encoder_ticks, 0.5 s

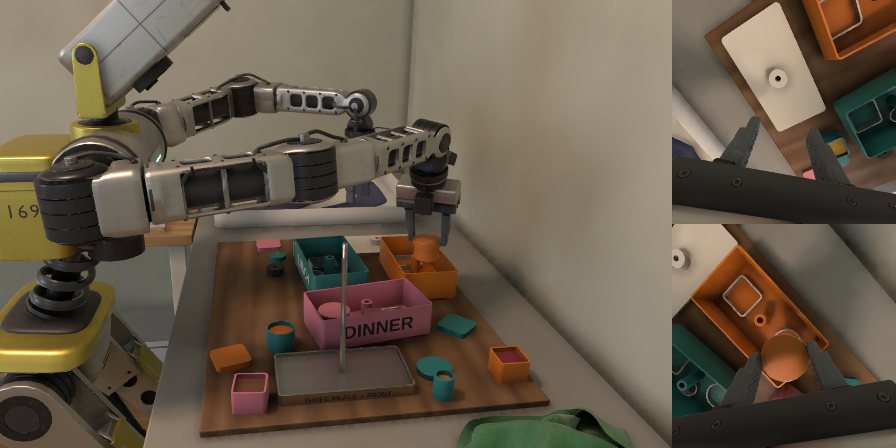R joints 94 -8 -93 32 -80 77 -20, 600 60 913, 13 23 -97, 87 -50 0, 54. L joints 104 51 -103 81 -81 89 -12, 511 320 924, 0 0 -100, -66 -76 0, 56. Torso joints 334. Base. Camera 260 -951 1310, 15 93 -34, 99 -15 2
3115,1954,992,2415,1140,2925,1821,54,3229,2627,880,2965,1124,3066,1909,56,334,0,0,2048

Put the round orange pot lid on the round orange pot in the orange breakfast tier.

3058,1958,971,2427,1119,2870,1823,44,3228,2628,880,2966,1124,3065,1909,56,334,0,0,2048
